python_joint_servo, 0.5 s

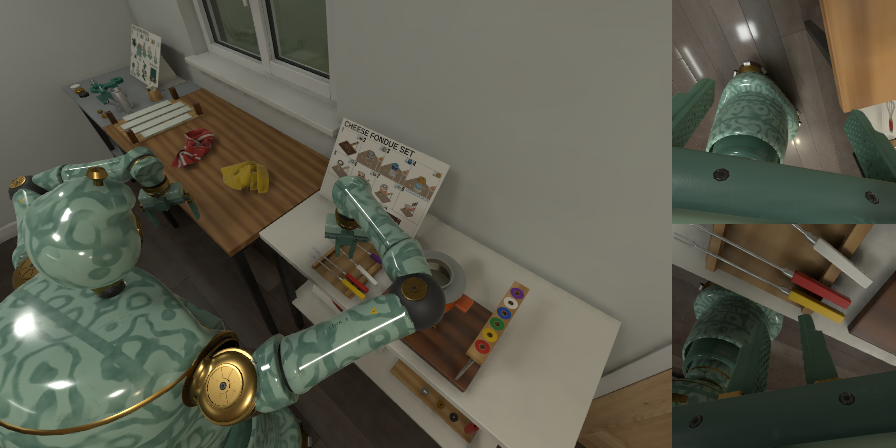R joints 123 48 -105 101 143 -107 63, 508 -238 146, -10 7 -99, 35 -93 -10, 25. L joints 112 70 -88 127 -121 118 -122, 417 298 138, -1 -1 -100, 65 -76 0, 110. Torso joints 216. Base. Camera 59 -458 824, 59 31 -75, 43 -90 -4
right.servo_j([2.152, 0.843, -1.840, 1.760, 2.502, -1.860, 1.102])
right.gripper.move(0.025)
left.servo_j([1.953, 1.216, -1.536, 2.209, -2.116, 2.060, -2.128])
left.gripper.move(0.110)
torso.move(0.216)
base.move(0.000, 0.000, 0.000)

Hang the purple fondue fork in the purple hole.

right.servo_j([1.931, 0.735, -1.724, 1.273, 2.554, -2.097, 0.329])
